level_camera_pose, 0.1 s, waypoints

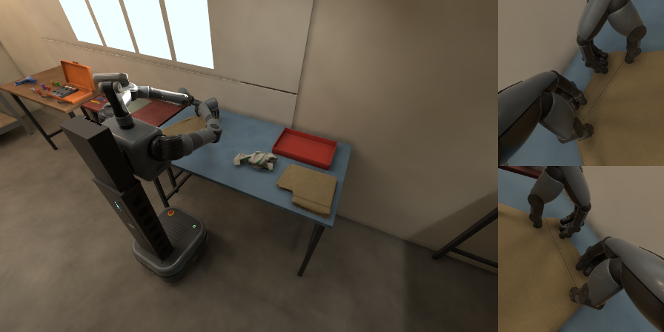R -262 945 1475, -1 100 3, -3 -3 100, 32, tips 17 24 122, 26 73 124, 6 73 124, -15 71 121. L -363 944 1539, 2 100 2, -86 2 -52, 36, tips 17 -20 124, 26 -72 125, 6 -73 125, -15 -73 121. Base. Camera 965, 1 70 71, 100 -1 0
R434736619499600503497497600032t500500500i500500500m500500500r500500500 L409736635502600502414502448036t500500500i500500500m500500500r500500500 B500500500

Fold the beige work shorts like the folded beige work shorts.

R435738619499600502497498600000t502526492i499483497m500490498r500496500 L409737635500600500414500449022t500493500i499510499m500507500r500506500
